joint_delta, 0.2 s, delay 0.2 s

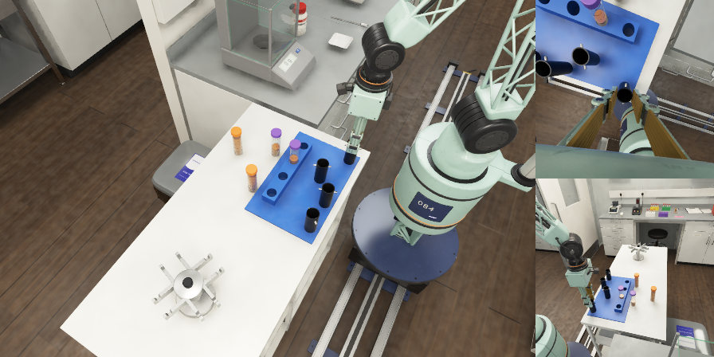R joints 57 3 145 0 32 22, 230 -308 107, 0 0 -100, -98 -19 0, 36. Torso joints 6. Base. Camera 992 -169 982, -48 -28 -83, -51 86 0

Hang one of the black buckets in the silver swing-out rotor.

R496476473500550501491 B500500500
